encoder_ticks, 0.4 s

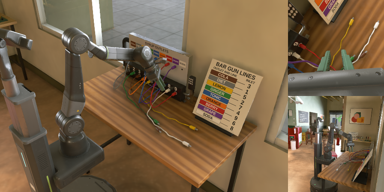R joints 9 19 90 -26 52 59, 539 -217 204, 29 -40 -87, -81 -58 -1, 27. Torso joints 334. Base. Camera -513 -1095 1061, 59 58 -56, 70 -72 0
2154,2267,3073,1747,2634,2714,27,334,0,0,2048

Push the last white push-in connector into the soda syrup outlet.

2275,2316,3075,1710,2613,2789,27,334,0,0,2048
